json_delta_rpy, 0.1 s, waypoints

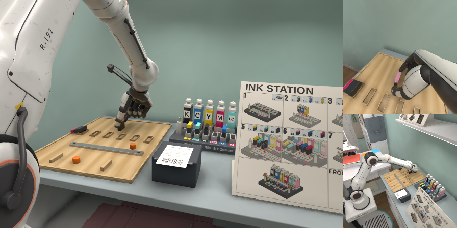R 753 164 49, -7 45 -89, 100 6 -5, 38, tips 21 25 176, 21 108 178, 9 62 105, -14 58 92, -31 57 82. Base. Camera -72 -251 347, 93 23 -28, 24 -97 2

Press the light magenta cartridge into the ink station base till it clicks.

{"arm": {"position": {"x": -1.5, "y": 4.9, "z": 4.1}, "rotation": {"roll": -14.3, "pitch": -1.3, "yaw": 0.0}, "thumb": {"thumb_x": -1.0, "thumb_y": 0.6, "thumb_z": 0.0}, "index": {"index_x": -0.1, "index_y": -0.2, "index_z": 0.0}, "middle": {"middle_x": -0.2, "middle_y": -0.1, "middle_z": -0.3}, "ring": {"ring_x": -0.1, "ring_y": 0.0, "ring_z": 0.4}, "little": {"little_x": 0.3, "little_y": -1.1, "little_z": 2.1}}, "base": {"forward": -0.2, "left": 0.0, "turn_left": 0.0}}
